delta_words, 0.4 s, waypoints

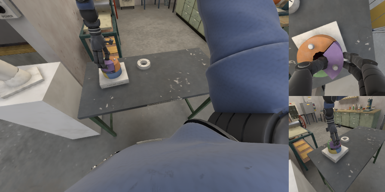R -259 419 532, -1 99 -15, -14 -15 -98, 27, tips 0 -25 176, 15 25 177, -15 25 177. Base. Camera 577, 0 83 55, 100 0 0

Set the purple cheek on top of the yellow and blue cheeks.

R right 1 down 19 tipaway 0 close 15t500524491i500478492m500479492 B500500500
